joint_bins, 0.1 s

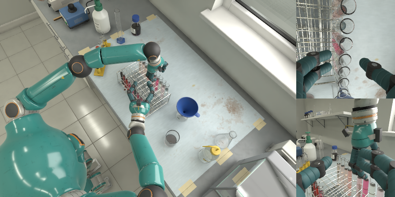R joints 142 61 -125 124 146 46 59, 549 23 273, 67 74 6, 74 -67 7, 44, tips 0 -31 145, 12 30 147, -12 30 147. L joints 133 26 -110 33 -56 82 31, 683 62 195, 25 0 -97, 97 1 25, 45, tips 0 31 145, 12 -30 147, -12 -30 147. Torso joints 439. Camera 286 -325 1042, 29 32 -90, 80 -60 4

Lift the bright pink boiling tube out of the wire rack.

128 128 128 128 128 128 128 90 128 128 128 128 128 128 128 128 128 127 129 128 133 127 124 131 72 128 127 128 128 129 128 128 129 128 128
